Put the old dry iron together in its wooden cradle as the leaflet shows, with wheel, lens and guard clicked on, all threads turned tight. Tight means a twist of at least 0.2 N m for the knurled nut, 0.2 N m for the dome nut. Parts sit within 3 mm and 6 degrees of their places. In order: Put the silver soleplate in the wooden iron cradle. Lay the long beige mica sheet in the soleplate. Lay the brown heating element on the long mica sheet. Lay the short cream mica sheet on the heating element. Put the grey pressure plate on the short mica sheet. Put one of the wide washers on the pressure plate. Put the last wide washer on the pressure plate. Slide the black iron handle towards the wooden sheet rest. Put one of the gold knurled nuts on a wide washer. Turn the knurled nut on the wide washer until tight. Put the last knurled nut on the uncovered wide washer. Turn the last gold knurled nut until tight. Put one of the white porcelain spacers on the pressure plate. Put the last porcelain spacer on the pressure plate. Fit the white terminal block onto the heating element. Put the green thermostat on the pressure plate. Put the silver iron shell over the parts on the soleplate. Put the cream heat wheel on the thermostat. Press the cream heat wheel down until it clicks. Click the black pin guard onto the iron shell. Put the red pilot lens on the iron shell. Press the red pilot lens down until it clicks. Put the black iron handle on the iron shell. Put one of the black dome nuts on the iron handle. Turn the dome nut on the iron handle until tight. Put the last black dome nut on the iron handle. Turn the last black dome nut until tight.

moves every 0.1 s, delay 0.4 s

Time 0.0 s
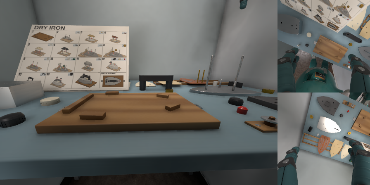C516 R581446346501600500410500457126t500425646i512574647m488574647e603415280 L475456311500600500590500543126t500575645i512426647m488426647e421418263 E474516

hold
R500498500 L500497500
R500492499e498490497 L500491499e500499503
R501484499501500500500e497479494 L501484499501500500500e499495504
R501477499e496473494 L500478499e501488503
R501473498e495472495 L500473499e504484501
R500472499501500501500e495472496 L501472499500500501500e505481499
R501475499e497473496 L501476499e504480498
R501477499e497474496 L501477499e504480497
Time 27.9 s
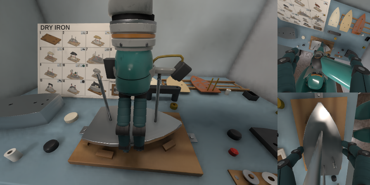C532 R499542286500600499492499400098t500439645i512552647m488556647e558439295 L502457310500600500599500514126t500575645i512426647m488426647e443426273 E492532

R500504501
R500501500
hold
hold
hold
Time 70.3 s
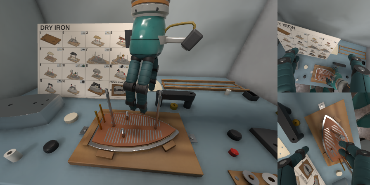C532 R507532301500600499450499414079t500451645i512547647m488547647e571437293 L471458332510587549598484509126t500575645i512426647m488426647e405430264 E492532

R512500524501528500500
R512500525501528499500
R511501526500528499500
R510502527500527500500
R510504531501524500500
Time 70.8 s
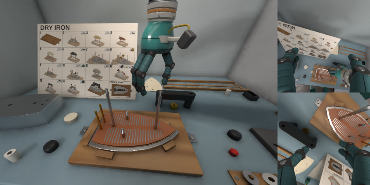C532 R513532314499600499412499452079t500451645i512547647m488547647e575438293 L471458331510587549598484509126t500575645i512426647m488426647e405430264 E492532

R508507537501520500500
R501513545500512500500
R496518550
R494519546501500499500
R493515539
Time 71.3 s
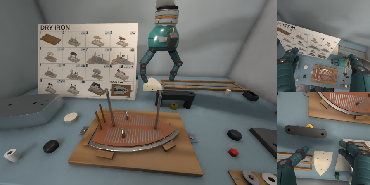C532 R519533330500600500400500500079t500451645i512547647m488547647e574442294 L471458331510587549598484509126t500575645i512426647m488426647e405430264 E492532

R495510527
R497506516
R498503508
hold
hold
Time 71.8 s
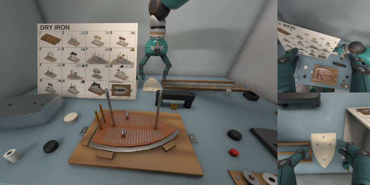C532 R517542353500600499400500507079t500451645i512547647m488547647e560459299 L471458332510587549598484509126t500575645i512426647m488426647e405430264 E492532

hold
R503507500500501501500
R505514501
R505520501500501501500
R503522500500502501500
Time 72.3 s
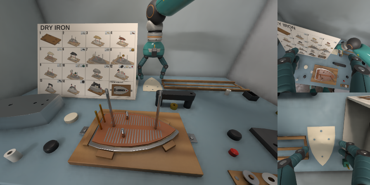C532 R517543356500600500400500507079t500451645i512547647m488547647e558461299 L471458331510587549598484509126t500575645i512426647m488426647e405430264 E492532

R502518500500501501500
R501510500
R500504500
hold
hold
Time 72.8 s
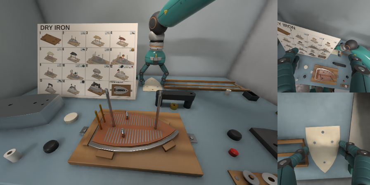C532 R519553357498600500400498509079t500451645i512547647m488547647e559467299 L471458332510587549598484509126t500575645i512426647m488426647e405430264 E492532

R500502500
hold
R500503500
hold
hold
R500504500
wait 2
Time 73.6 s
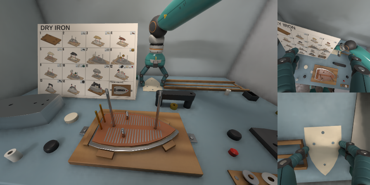C532 R519554357498600500400498509078t500452645i512547647m488547647e558468299 L471458332510587549598484509126t500575645i512426647m488426647e405430264 E492532

Rt500508500i500495500m500495500
R501503499t500509500
Rt500504500
R500502500t500505500i500499500m500499500
Rt500505500
hold
Rt500505500
R500503500t500512499i500491500m500491500
Rt500524496i500480498m500481498
Rt500535491i500472496m500472496
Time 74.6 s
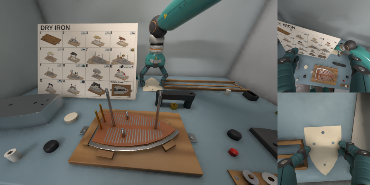C532 R519554357498600500400498509071t500457645i512547647m488545647e558468299 L471458331510587549598484509126t500575645i512426647m488426647e405430264 E492532

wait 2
R500497500
R500491499
R500480499
R502471497500497500500
R504471493500487500500
R505476491500478500500
R506479489500473500500
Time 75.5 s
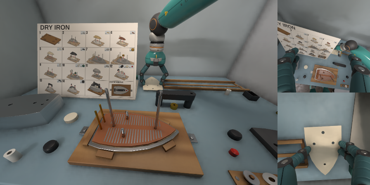C532 R519549356498600500400498509071t500458645i512546647m488545647e560464299 L471458332510587549598484509126t500575645i512426647m488426647e405430264 E492532

R507481487500471500500
R508482486499471500500
R508484486499472500500
R507485487500472501500
R508486487500471500500
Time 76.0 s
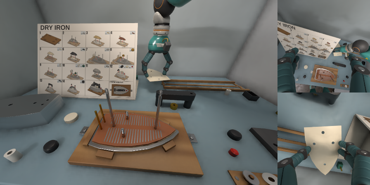C532 R522536351498600500405498469071t500458645i512546647m488545647e569453298 L471458331510587549598484509126t500575645i512426647m488426647e405430264 E492532

R508486487499471500500
R506486487499471500500
R506486487500471500500
R507486488500471500500
R507487488499471500500
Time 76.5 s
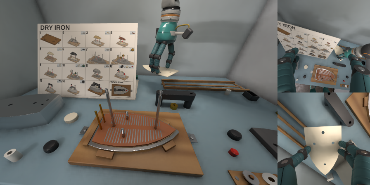C532 R526528344498600499435498424071t500458645i512546647m488545647e579448295 L471458331510587549598484509126t500575645i512426647m488426647e405430264 E492532

R506487488499470500500
R506488487500470500500e510491494
R504488486500471500500
R501489486500472500500
R500491486499473500500
